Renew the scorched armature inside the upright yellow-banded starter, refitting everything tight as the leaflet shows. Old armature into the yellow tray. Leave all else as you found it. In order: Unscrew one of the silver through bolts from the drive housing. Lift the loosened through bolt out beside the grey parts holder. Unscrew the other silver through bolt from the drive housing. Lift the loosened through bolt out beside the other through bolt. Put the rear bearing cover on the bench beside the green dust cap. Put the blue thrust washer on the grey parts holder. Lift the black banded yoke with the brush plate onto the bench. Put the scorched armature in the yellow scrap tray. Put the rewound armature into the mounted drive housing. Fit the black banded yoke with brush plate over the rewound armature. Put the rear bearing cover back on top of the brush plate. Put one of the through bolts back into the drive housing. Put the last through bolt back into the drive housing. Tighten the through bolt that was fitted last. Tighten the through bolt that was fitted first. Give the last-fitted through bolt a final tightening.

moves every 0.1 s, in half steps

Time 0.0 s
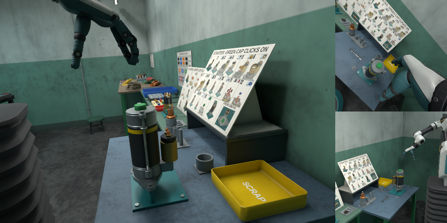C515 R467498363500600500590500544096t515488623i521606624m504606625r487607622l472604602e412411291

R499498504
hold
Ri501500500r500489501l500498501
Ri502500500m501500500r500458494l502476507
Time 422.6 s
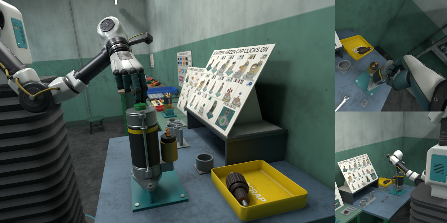C515 R478525388507600497549495413013t515532624i525561626m506558624r490542556l478541551e398522411

R496496502493400502500t500498500m500506501r500498506l500499504
R497496503493398502500i499500500r500499504l501499503
R497498503495400503500r500497504l501499506
R497498503495398503500t500501500r500498503
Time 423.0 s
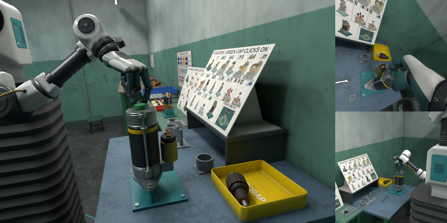C515 R478525388506600497595493469017t515531624i524562626m506562625r490539562l479540557e387523391

R497498503495398503500r500499503l500499504
R497496503495400503500l500500502
R497496503495402503500r500501502
R499496502496402505500
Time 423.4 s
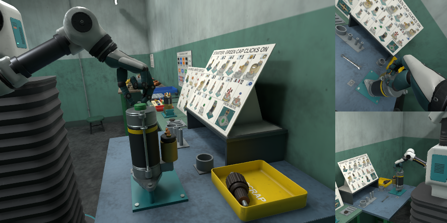C515 R478525388506600495591496540016t515531624i524562626m506562625r490540565l478539559e381509364

R500496500497406503500
R501496498497406503500r500500501
R501496498495404503500
R502496501495402503500
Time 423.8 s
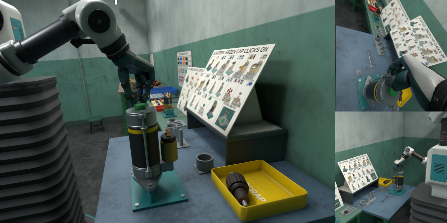C515 R478525388507600496544500590016t515531624i524562626m506562625r490540566l478539559e389501363

R500496503495406503500
R499496504496418502500
R497498503497438503500
R496502502497460503500
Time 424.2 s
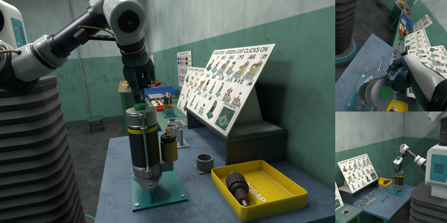C515 R479525388507600498496503600016t515531624i524562626m506562625r490540566l478539559e405499376

R496502502499482502500
R496498502497494500500
hold
R499498502500500500500
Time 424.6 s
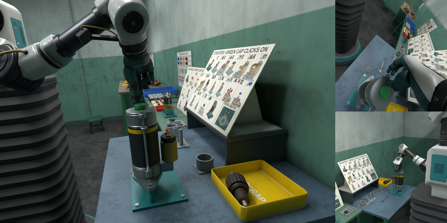C515 R478526388507600497487504599016t515531624i524562626m506562625r490540566l478539559e407499378

hold
hold
Rt500503500i500496500m500497500
Rt500504500i500494500m500495500
Rt500505500i500494500
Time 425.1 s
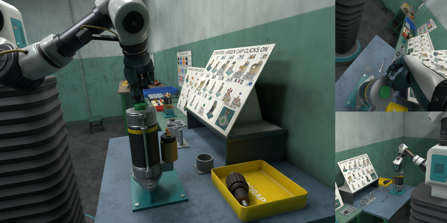C515 R478526388507600497488503599011t515533624i524559626m506560625r490540566l478539559e407498379

Rt500505500i500494500m500495500
R497498503t500505500i500494500m500495500
Rt500505500i500499499m500495500
R496498502500502500500t500503500i499498499m500499500
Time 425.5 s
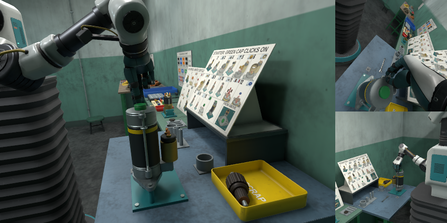C515 R478526388507600497488503599003t515536625i524554626m506555626r490540566l478539559e407498379

R497498500501522498500t501506498i499496499m500498499
R497500500503550500500t501510496i499493498m500496497r500501498l501500498
R496500502504576498500t501512495i498492497m500495497r500500497
R496500502505596497500r500500497l501500497
